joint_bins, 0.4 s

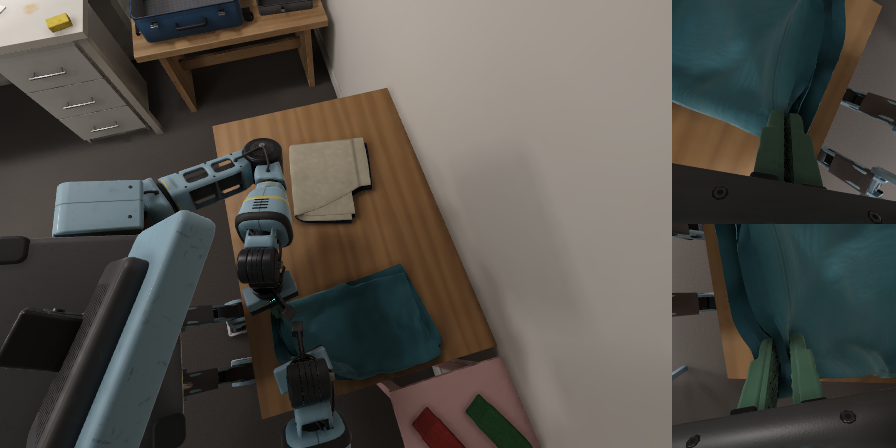R joints 100 36 -71 126 95 -96 -14, 354 -99 952, -16 16 -97, 97 22 -12, 12. L joints 99 28 -71 133 83 -88 26, 325 19 960, -2 -35 -94, -97 -23 11, 3. Torso joints 411. Base. Camera 446 -76 1763, 8 34 -94, 98 -21 0

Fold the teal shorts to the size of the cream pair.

150 118 136 100 162 112 123 16 143 127 149 107 167 119 117 14 128 128 128 128
